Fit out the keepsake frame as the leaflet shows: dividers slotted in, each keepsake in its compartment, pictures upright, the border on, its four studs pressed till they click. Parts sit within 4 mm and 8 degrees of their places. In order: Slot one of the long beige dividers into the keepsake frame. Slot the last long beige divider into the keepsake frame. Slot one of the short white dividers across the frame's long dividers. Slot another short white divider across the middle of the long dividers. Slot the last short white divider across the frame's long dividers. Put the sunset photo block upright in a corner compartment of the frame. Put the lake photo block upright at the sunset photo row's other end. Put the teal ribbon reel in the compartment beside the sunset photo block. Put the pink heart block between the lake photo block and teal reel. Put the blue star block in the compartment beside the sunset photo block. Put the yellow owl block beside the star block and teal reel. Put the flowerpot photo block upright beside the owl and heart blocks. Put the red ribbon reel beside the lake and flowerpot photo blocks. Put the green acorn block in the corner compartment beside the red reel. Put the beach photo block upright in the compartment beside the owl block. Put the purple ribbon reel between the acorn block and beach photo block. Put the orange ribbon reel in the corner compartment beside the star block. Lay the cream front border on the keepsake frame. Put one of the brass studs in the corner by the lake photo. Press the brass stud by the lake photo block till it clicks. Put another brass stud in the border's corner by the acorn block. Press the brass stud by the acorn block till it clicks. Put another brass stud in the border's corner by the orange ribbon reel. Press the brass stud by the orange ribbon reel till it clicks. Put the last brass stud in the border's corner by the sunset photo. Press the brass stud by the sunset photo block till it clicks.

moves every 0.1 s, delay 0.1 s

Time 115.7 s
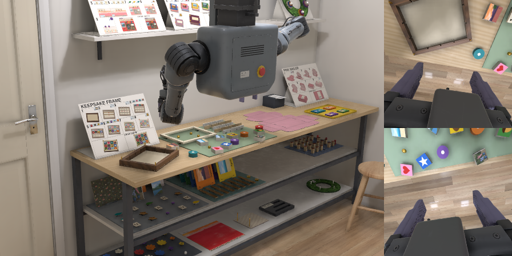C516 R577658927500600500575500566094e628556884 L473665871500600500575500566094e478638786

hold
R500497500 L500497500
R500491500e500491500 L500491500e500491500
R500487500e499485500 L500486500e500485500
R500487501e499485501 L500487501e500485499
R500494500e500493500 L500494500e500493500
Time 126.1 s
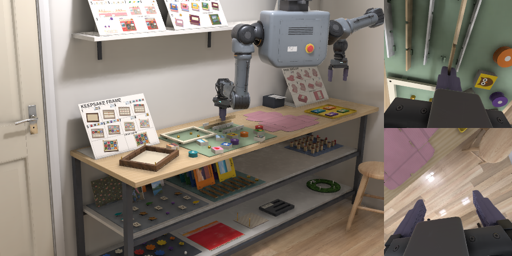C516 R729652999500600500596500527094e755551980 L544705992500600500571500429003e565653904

L461500447499495501500
L461501447499496500500
L462501447500496500500
L462500448500495501500
L461500448499495501500
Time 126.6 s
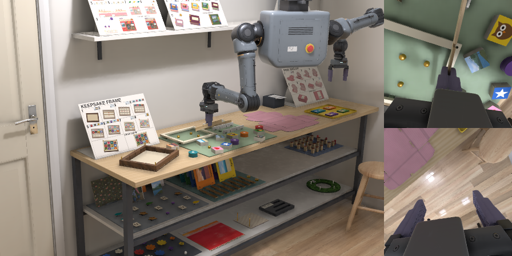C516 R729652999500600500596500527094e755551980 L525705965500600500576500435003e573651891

L460500449499495501500e515497498
L461501448499495501500e513498504
L461501447499496501500e509500511
L461500448500496500500e503502517
L461500449500495500500e495503519
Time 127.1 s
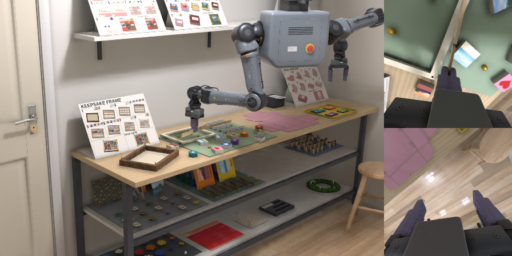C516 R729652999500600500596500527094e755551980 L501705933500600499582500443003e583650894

L461500449499495501500e486504517
L460501448499495501500
L460500448499496501500
L460500449499496501500
L460500449499495500500
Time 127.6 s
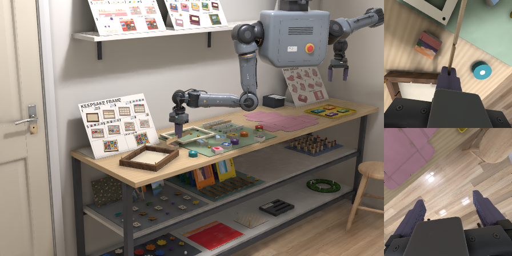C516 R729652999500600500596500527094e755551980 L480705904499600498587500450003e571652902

L460500449500495500500
L460500449500495501500
L462500451499496501500
L465501455499496500500
L473504466500497500500
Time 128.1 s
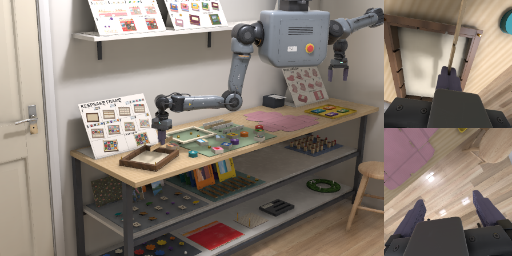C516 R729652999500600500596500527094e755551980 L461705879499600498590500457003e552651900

L483508479500498501500
L493512491
L498512498
L499507501
hold
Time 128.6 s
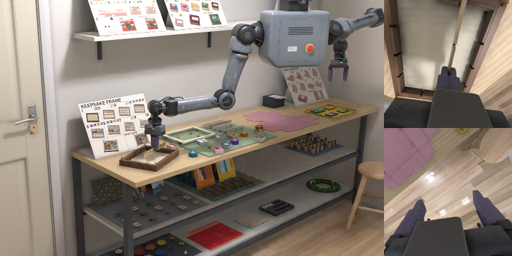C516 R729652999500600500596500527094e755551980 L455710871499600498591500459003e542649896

hold
hold
L500502500
L500504500
L501505500
L501505500
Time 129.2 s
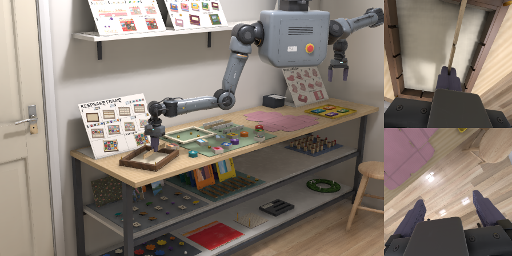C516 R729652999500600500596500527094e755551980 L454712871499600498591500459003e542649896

L500506500
L500506500
L500505500
L500505500
L500504501
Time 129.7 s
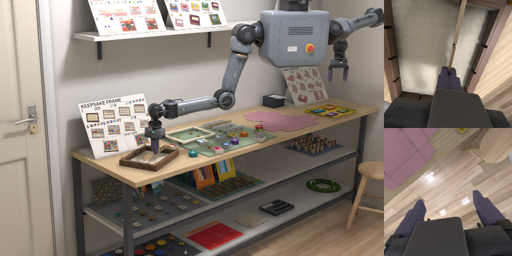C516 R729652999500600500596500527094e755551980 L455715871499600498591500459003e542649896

L501502503
L501502503
L500503501501500499500
L500504500502500499500
L500505500502500499500
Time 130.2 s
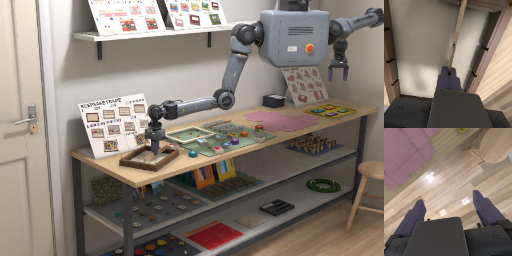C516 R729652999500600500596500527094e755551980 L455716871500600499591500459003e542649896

L500506500
L499505500
L500505500
L500506500
L500506500
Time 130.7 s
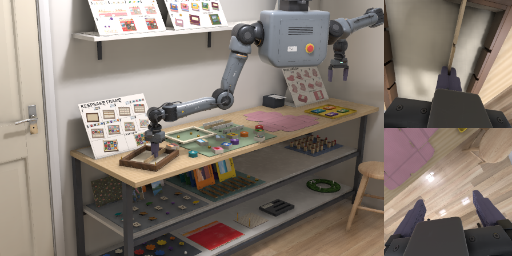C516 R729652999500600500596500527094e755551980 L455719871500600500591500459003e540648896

L500505500
L500504500
L500504500500500500512
hold
hold
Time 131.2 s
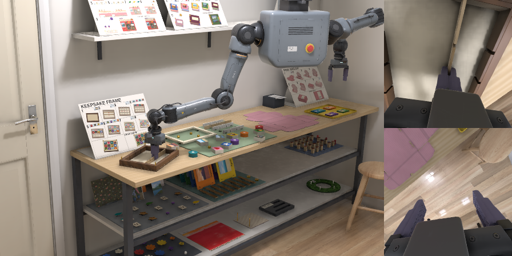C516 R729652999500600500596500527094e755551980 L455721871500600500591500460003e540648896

hold
hold
hold
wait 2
L500492500
L500482500500500500508
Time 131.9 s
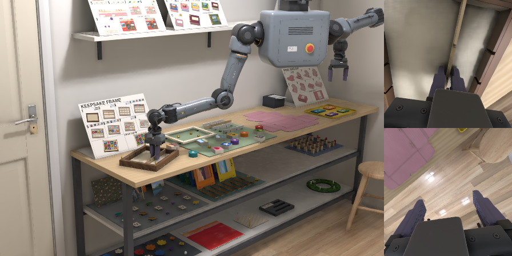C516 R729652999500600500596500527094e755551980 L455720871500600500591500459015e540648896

L501471502
L503464505
L509471516500501500500
L516484529500502500500
L525495543500503499500
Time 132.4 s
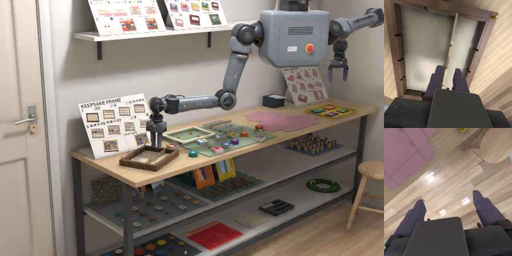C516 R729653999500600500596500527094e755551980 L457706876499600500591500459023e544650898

L529499551500504499500
L531501555501505500500
L532501555501505500500
L532500556500504500500
L531500555500504500500e528500494
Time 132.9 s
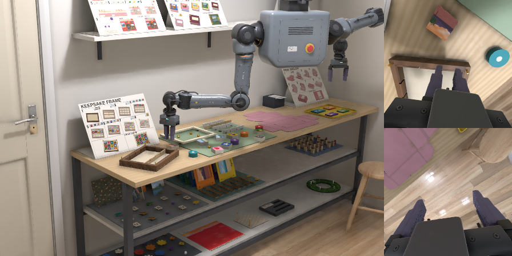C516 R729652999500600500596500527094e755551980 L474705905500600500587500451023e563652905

L531501555501505499500
L531501555501505499500
L531500556500504500500
L531500555500504500500
L531500555501504499500
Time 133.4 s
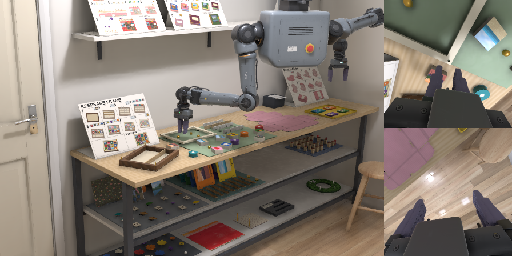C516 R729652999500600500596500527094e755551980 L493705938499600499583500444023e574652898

L530500555501504499500
L531500556500504500500
L531500555500505500500
L530501555501505500500
L530500556501504500500
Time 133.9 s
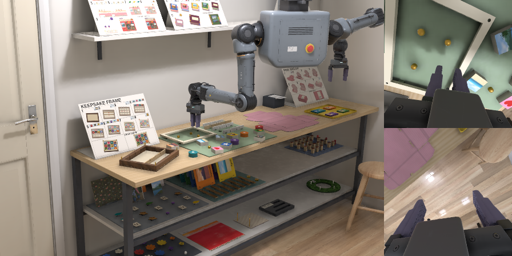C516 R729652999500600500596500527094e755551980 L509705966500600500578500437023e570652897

L531500556500504499500
L531500555500504499500
L530500555501504500500
L530500555501505500500
L531500555500505500500
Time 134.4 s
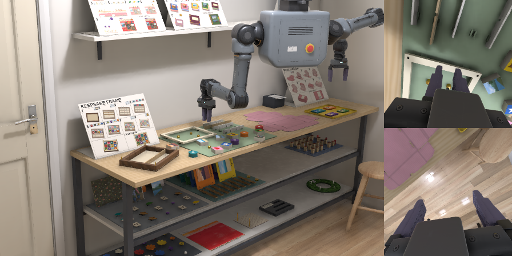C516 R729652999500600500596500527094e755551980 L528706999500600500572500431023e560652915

L531499555500504500500
L529500552501504500500
L526502547501504499500
L519508533
L512514520500501500500
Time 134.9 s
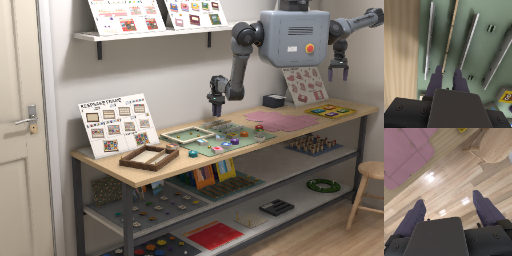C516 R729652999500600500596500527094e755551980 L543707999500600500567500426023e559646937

L506515508500501500500
L501511502
L499506500
hold
hold
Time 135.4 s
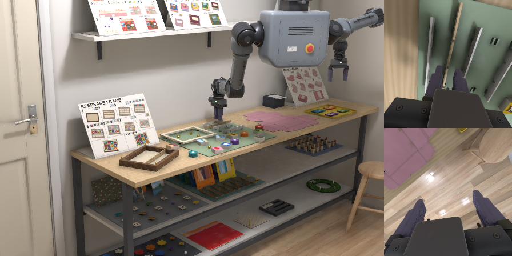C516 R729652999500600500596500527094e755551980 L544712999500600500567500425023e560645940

hold
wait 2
L500503500
L500507500
L500513500
L499517500
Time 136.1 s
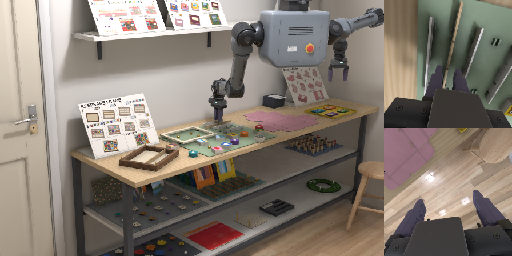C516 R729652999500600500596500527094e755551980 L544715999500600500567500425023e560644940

L500516499
L500513499500500500476
L500509500
L500505501
hold
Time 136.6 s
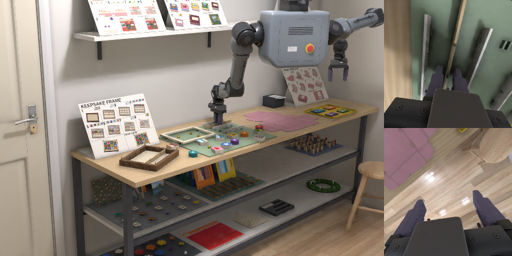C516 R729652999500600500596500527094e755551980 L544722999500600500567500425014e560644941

L500500500
hold
hold
hold
L500492500
L500482499
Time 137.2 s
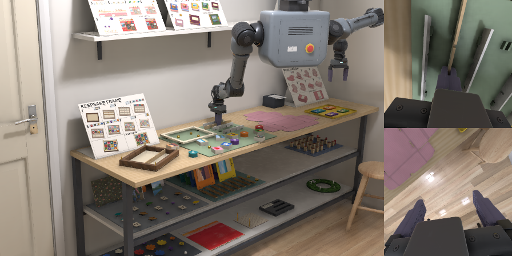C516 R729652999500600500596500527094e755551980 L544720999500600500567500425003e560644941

L498471497
L494464492
L486471481500498500500
L478484468500497500500
L471494455499497500500
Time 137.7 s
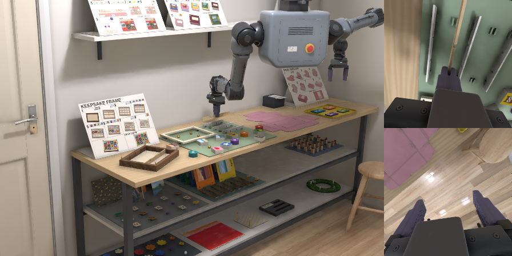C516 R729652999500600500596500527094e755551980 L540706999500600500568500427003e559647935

L466499449499496500500
L465500448499495500500
L465500447499496500500
L464501447500496501500
L464501447500496501500
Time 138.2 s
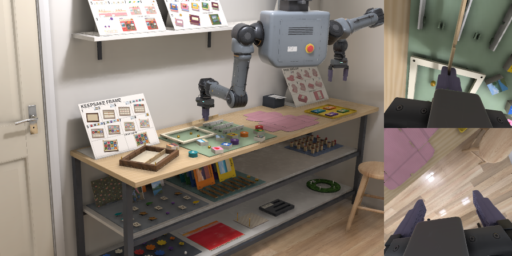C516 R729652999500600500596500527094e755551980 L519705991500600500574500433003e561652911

L465500448499496500500e506501475
L465500449499495500500
L464500448499495501500
L464501447499496501500
L465501448499496500500
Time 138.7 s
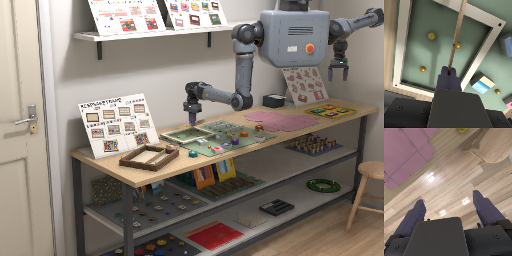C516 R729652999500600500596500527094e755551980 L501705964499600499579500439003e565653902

L465500448499496500500
L465500448499496501500
L464500448500496501500
L464500448500495501500
L464500449499495500500
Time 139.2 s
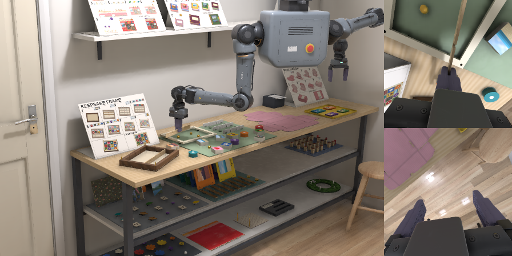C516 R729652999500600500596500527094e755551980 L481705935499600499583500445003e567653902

L464500448499496500500
L464499448499496501500
L464499448499496501500
L464500448499496501500
L464499449500495501500
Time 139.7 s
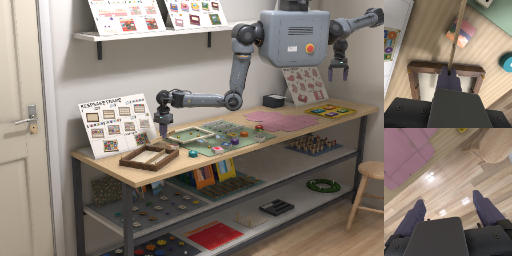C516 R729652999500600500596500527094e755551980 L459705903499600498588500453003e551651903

L465500449500495500500
L466500451499496500500
L469500456499497501500
L478504467499497501500
L487508480
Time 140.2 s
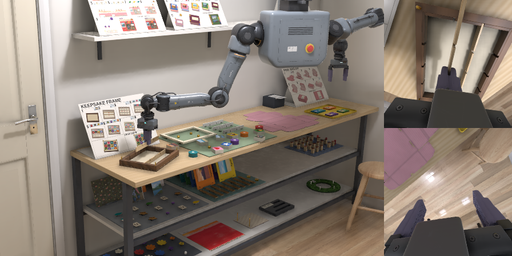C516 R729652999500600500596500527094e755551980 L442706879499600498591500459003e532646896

L495510491
L499510498
L500507500
hold
hold
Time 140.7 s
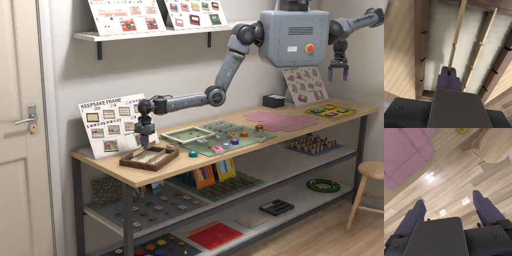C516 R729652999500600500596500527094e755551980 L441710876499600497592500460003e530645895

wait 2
L500502501
L500504501
L500506501
L500506500
L500505500
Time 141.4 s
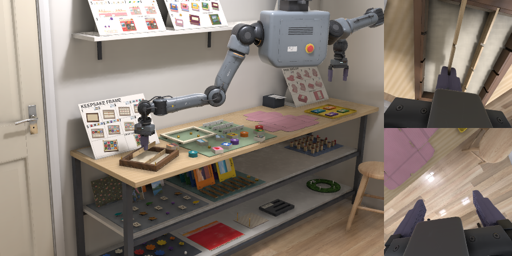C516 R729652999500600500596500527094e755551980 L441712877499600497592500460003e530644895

L500505500
L500506500
L501505501
L501503502
L501502502501500500500
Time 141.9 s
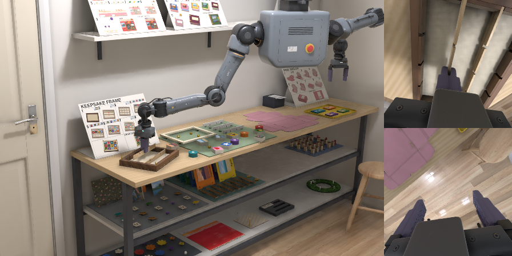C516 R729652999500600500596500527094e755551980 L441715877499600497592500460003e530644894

L500502501
L500503501501500499500
L500504500502500499500
L500505500
L500506500
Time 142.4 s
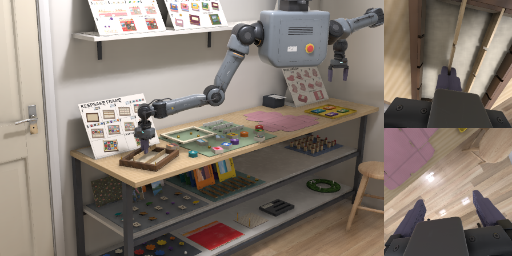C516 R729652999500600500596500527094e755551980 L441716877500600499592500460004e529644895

L500506500
L500506500
L500506500
L500505500
L500505500
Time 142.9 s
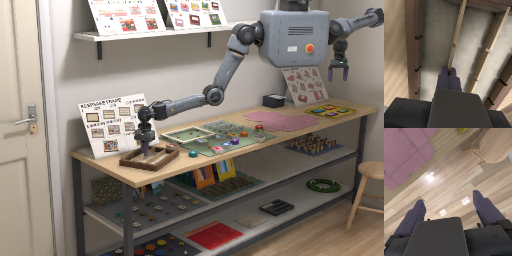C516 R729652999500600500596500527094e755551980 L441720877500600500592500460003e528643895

L500504500
L500503500500500500512
hold
hold
hold
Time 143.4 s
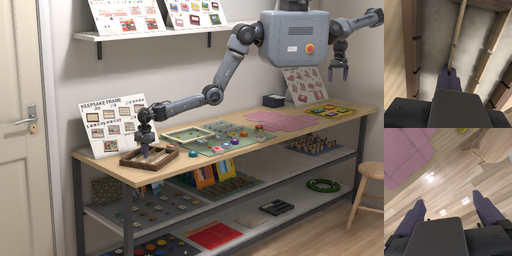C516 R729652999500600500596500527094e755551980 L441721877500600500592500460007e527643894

hold
hold
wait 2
L500492500
L500482500500500500508
L501471502
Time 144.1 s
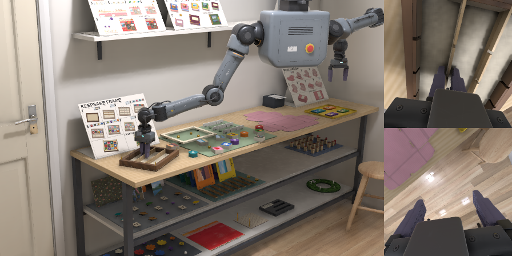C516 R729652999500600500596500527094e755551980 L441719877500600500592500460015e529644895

L503465505
L509472516500501499500
L516484528500502499500
L524494542500503500500
L530499551501504500500
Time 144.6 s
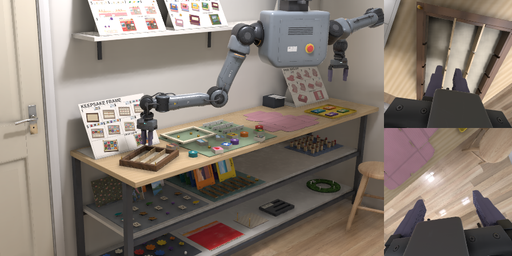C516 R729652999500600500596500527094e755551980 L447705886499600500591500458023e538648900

L532501555501505499500
L531501555500505499500
L532500554500504500500
L532501554500504500500
L532501555501505499500
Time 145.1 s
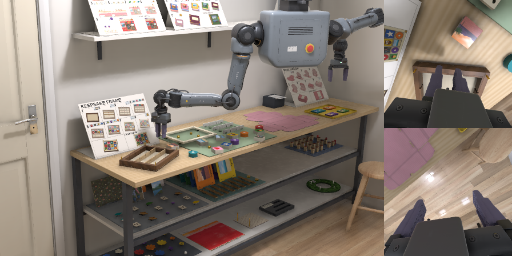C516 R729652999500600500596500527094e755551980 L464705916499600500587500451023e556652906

L531500555501505499500e518501499
L532500555500504500500e514501496
L532501554500504500500e510501498
L532501554501505499500
L531500555501505500500
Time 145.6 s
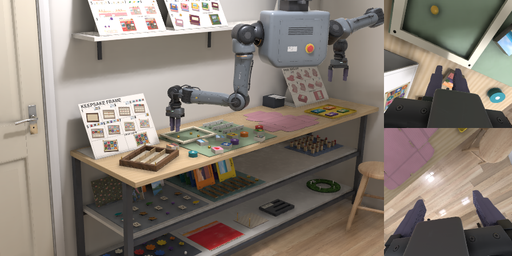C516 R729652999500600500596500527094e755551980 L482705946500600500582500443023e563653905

L531500555500504500500
L531500554500504499500
L531500555501505499500
L532500555501505500500
L532500554500504500500
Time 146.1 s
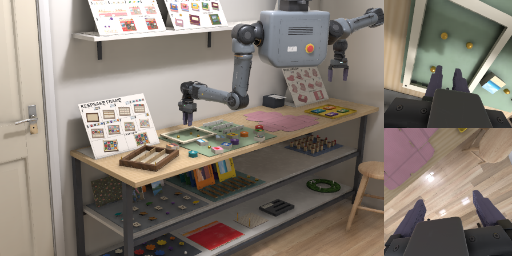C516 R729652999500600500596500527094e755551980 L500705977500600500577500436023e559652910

L531499554500504500500
L531499555501504500500
L532500555501504499500
L532500554501505499500
L531499554500505500500
